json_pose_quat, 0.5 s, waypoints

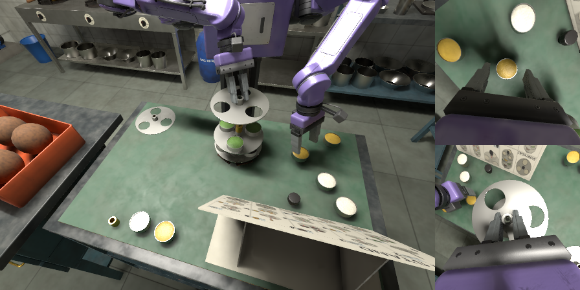R 506 -44 244, 47 17 -87, 34 -94 0, 24. L 556 173 88, 21 15 -97, 56 -83 0, 72. Camera 979 -84 613, -63 -4 -78, -1 100 -5
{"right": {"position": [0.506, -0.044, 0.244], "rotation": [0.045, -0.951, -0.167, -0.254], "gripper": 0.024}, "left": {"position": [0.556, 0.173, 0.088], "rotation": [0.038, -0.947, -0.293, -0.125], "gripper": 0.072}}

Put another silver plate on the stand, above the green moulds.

{"right": {"position": [0.503, -0.041, 0.203], "rotation": [0.043, -0.950, -0.173, -0.257], "gripper": 0.000}}
